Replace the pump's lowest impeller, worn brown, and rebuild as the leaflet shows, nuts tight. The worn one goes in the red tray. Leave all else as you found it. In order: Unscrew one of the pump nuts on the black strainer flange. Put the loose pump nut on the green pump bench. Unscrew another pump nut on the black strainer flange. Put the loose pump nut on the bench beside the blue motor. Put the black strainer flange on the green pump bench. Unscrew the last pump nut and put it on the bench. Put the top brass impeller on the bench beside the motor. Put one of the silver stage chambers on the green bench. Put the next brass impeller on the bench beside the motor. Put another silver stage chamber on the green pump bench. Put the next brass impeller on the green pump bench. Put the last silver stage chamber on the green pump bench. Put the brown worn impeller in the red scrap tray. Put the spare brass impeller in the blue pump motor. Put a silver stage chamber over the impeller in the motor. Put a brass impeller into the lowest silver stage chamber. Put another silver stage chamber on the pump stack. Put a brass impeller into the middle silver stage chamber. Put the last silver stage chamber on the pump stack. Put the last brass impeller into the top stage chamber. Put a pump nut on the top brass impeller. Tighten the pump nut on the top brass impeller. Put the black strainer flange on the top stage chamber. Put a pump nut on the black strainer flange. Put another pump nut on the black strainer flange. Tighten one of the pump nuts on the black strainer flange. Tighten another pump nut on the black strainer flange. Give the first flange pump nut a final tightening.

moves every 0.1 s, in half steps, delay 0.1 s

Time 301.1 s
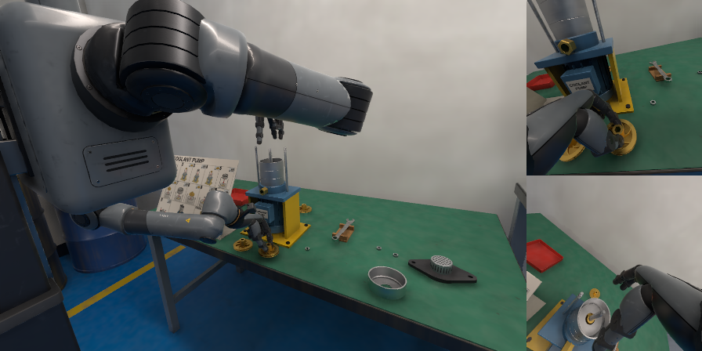C516 R503527461500600500556500583096t517488622i529605624m506605625r487540566e534503365 L494604421539591488471500404005t516470623i525440625m506455563r486457556e378559408

hold
hold
R500500500
hold
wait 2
R502524501 L499504502
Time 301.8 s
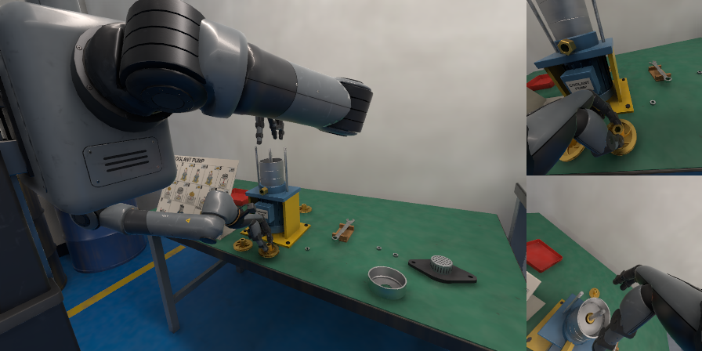C516 R503527461500600500557500582096t517488622i529605624m506605625r487540566e534504365 L494604421539591488470500404005t516470623i525440625m506455563r486457556e378559408

R502550504 L500508500
R503566502 L500510500
R502570501 L500510500
R500562500 L498510499
R500544500e499514490 L498510499
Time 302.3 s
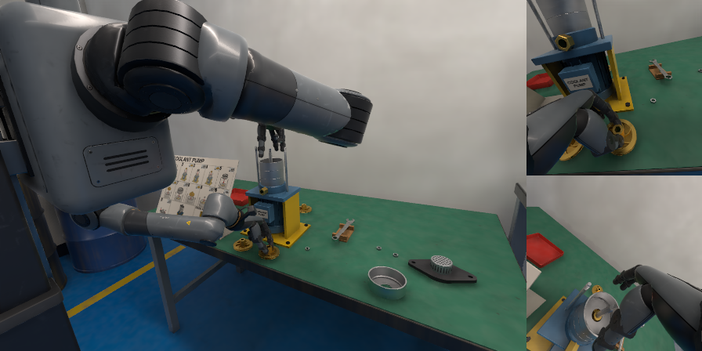C516 R503540461500600500557500582096t517488622i529605624m506605625r487540566e533509363 L494606421539591488470500404005t516470623i525440625m506455563r486457556e378559408

R500530500e501504494
R500524500e500506496
R500514500
hold
hold
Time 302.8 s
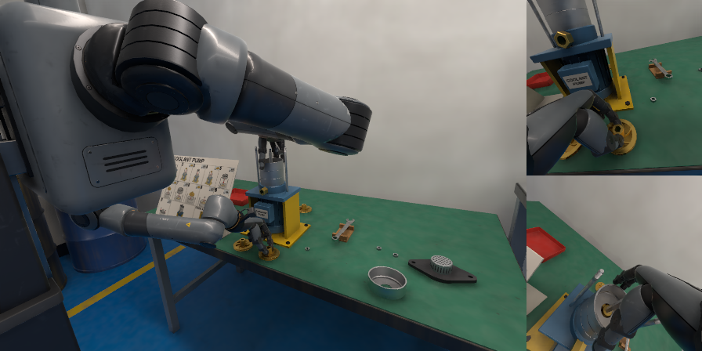C516 R503548461500600500557500582096t517488622i529605624m506605625r487540566e533512362 L494607421540591488470500404005t516469623i525440625m506455563r486457556e378559408

Rt500503501i499494501m500497500
Rt500508501i499488501m500492500
Rt500512501i499485501m500488500
Rt500512500i499488500m500488500
Rt500498500i500495500m500488500
Rt500503501i500499500m500501500
